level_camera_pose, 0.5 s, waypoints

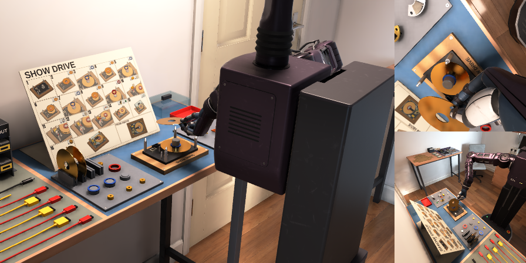R -5 631 1444, -82 21 53, 14 98 -17, 0, tips 12 34 104, 18 42 105, 5 42 105, -9 36 47, -18 35 43. Base. Camera 754, 2 41 91, 100 -6 0
R499658611418521553514598483000t500500500i500500500m500500500r500500500l500500500 B500500500

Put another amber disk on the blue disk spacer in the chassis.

R503671614414516549515599493000t504526486i497485493m499488492r501499501l501499501
